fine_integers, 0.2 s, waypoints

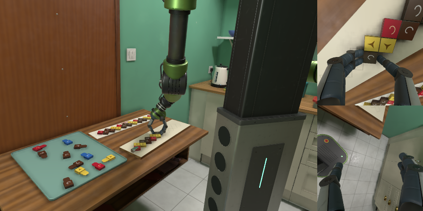R 202 -179 244, 56 0 -83, 72 -49 48, 126, tips 0 -75 146, 12 74 147, -12 74 147. L 457 155 33, 1 0 -100, 13 99 0, 31, tips 0 24 146, 12 -23 147, -12 -23 147. Base. Camera -613 505 570, 90 -30 -31, -30 -95 5
20240,-17878,24365,23804,13866,7297,12610,0,-7486,14559,1151,7369,14672,-1152,7369,14672,45740,15456,3314,2078,31287,61,3053,0,2425,14585,1152,-2328,14674,-1151,-2347,14687,0,0,0

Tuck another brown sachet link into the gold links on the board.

20264,-17868,24364,23803,13866,7294,12610,0,-7483,14560,1151,7361,14675,-1152,7361,14675,45724,15464,3275,2075,31288,54,3897,0,2925,14585,1151,-2828,14674,-1152,-2847,14687,-5,-9,-1
